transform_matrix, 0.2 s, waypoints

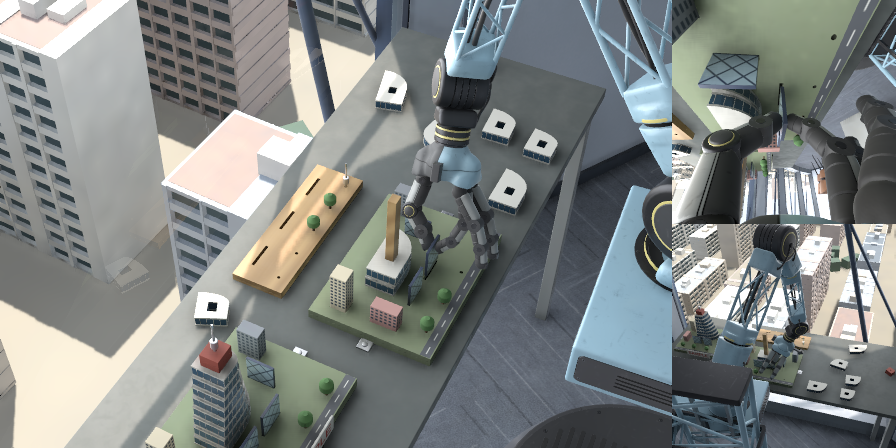R 466 -51 84, -8 46 -88, -100 2 9, 0, tips 0 -13 175, 30 95 176, 0 10 178, -30 94 176. Base. Camera 99 1195 1466, 28 -63 -72, -91 -41 0
matrix: -0.058 -0.995 -0.075 0.466 -0.887 0.017 0.462 -0.051 -0.459 0.094 -0.884 0.084; gripper: 0.000; thumb: 0.000 -0.013 0.175; index: 0.030 0.095 0.176; middle: 0.000 0.010 0.178; ring: -0.030 0.094 0.176
base: 0.000 0.000 0.000

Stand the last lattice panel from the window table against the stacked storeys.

matrix: -0.059 -0.995 -0.079 0.467 -0.883 0.016 0.469 -0.049 -0.465 0.097 -0.880 0.081; thumb: 0.000 -0.006 0.172; middle: 0.000 -0.001 0.173
